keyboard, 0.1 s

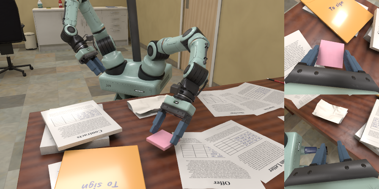R -198 335 1087, 64 72 -27, -39 0 -92, 35. L 67 413 651, -48 74 -47, -69 0 72, 75. Camera 472, 0 39 92, 100 0 0

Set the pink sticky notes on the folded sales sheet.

L> r4 w21 x8
